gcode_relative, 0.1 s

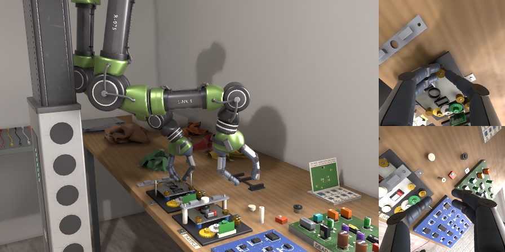R 329 -364 948, 35 -20 -91, 76 -51 41, 37, tips 0 -28 145, 12 27 146, -12 26 146. L 298 -23 844, 0 0 -100, 78 -63 0, 10, tips 0 14 144, 12 -12 146, -12 -14 146. Base. Camera -282 -1184 1330, 46 86 -22, 88 -47 -2

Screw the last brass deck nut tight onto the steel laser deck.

T1 G91 G1 X0.0 Y0.0 Z0.0 A0.0 B0.0 C0.0 S36.8
T2 G91 G1 X-0.8 Y1.1 Z-0.7 A0.4 B0.3 C7.4 S12.6
T2 M100 (thumb) 0.0 1.3 0.2
T2 M100 (index) 0.0 -1.3 0.2
T2 M100 (middle) 0.0 -1.3 0.2
